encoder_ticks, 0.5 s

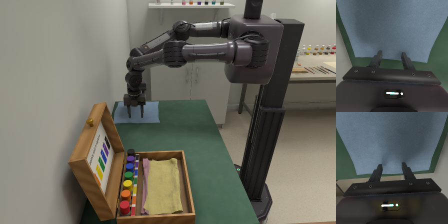R joints 90 3 -126 45 -63 24 38, 623 -107 33, 0 0 -100, 99 16 0, 55. L joints 89 5 -118 53 -66 16 61, 594 72 33, 0 0 -100, -99 -16 0, 55. Torso joints 737. Base. Camera 310 1136 681, 9 -86 -50, -99 -11 1
3069,2085,618,2561,1335,2319,2486,55,3061,2101,701,2648,1297,2227,2742,55,737,0,0,2048

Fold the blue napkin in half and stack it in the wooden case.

3037,2059,596,2504,1353,2337,2476,55,3034,2084,689,2609,1315,2227,2731,55,734,0,0,2048
